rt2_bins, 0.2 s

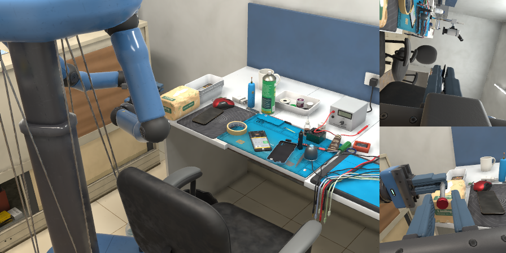R 384 -193 938, 96 -27 -4, -27 -96 0, 28. L 475 -216 936, -34 -94 -1, -1 0 100, 9. Base. Camera -1325 -737 1774, 85 19 -49, 19 -98 -4

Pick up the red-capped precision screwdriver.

0 128 128 128 128 128 128 178 128 128 128 128 128 128 240 128 128 128
